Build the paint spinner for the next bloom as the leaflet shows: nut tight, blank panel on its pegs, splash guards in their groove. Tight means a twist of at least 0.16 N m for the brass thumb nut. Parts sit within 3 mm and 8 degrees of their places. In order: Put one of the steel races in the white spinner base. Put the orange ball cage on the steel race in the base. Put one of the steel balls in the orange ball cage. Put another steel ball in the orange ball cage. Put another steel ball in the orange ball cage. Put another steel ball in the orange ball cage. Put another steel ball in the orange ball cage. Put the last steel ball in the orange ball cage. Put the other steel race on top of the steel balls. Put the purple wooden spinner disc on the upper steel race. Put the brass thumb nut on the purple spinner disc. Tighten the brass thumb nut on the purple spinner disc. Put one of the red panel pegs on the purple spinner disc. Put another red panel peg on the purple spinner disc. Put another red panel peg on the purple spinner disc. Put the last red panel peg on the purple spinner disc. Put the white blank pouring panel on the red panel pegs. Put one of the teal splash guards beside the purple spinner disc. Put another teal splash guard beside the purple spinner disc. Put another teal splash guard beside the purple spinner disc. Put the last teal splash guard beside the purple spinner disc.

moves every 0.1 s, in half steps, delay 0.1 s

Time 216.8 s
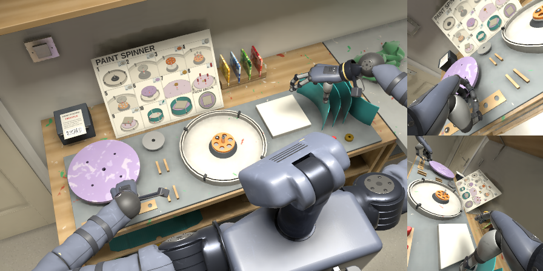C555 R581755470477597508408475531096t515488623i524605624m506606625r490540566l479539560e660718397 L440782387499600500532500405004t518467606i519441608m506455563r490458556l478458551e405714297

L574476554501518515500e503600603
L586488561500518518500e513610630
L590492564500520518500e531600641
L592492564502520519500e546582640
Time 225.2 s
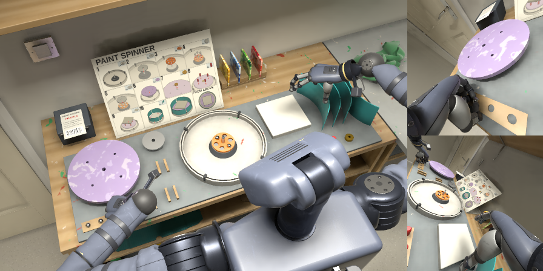C555 R581755470477597508408475531096t515488623i524605624m506606625r490540566l479539560e660718397 L430797382500600500593500464003t518467605i518441607m507457573r490460565l479461559e409740306

Lt501495498i501506497m500500497r500500497l501500497
Lt501494498i501507497m500500497r500500497l501499497
L500494498m500500497
L500482498m500500497r500500497l500500498
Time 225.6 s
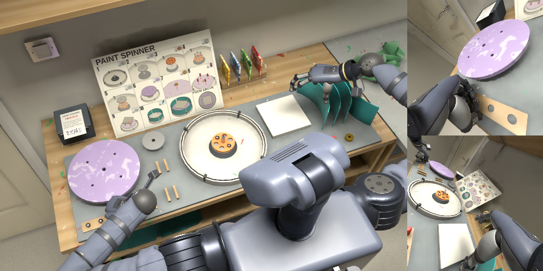C555 R581755470477597508408475531096t515488623i524605624m506606625r490540566l479539560e660718397 L430797382500600500593500464003t518467606i518441608m507457570r490460562l479460556e409740306

L500458500m500500497r500500497l500500498e492480506
L500432502e490472508
L510422509m500500497r500499497l500499498e494486519
L527426518500502500500
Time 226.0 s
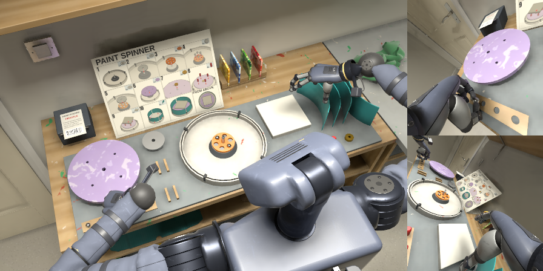C555 R581755470477597508408475531096t515488623i524605624m506606625r490540566l479539560e660718397 L430784382500600500593500464003t518467606i518441608m507457566r491460558l479460553e407736307

L541446528500504500500
L548470534500504502500m500499498r499499499l500499499e514542573
L551488536500504502500e504508581
L553492539500506502500t500496498i501505498r499499499l500499499e492466586
